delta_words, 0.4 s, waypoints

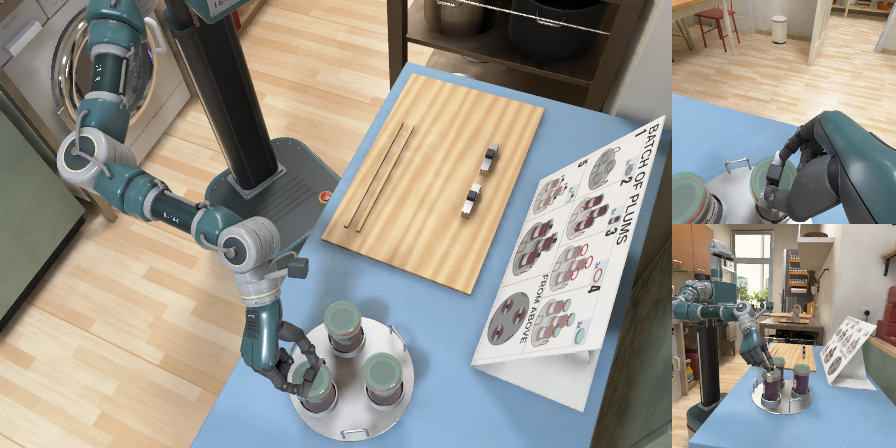R -143 916 289, 50 84 -24, -44 0 -90, 19, tips 15 23 124, 15 71 126, 6 42 68, -10 41 61, -22 41 55. Camera 1052, -9 85 52, 99 10 0

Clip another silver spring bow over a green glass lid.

R up 7 away 2 open 1t500499500i500501500m500501506r500500503l500499503
